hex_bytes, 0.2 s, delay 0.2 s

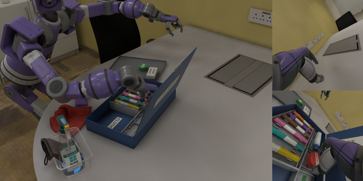R 34 780 1029, 19 97 -17, 65 0 76, 31, tips 16 14 124, 16 76 126, 6 45 63, -10 43 55. L 222 679 1633, 40 92 -2, -91 40 6, 27, tips 15 -18 125, 15 -76 126, 6 -44 74, -10 -40 66. Base. Camera 847, -2 56 83, 100 4 0

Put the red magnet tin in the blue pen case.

7F881A83B800800800D53800800800800800800800800800800800800800800800800800800B6E800800800800800800800800800800800800800800800
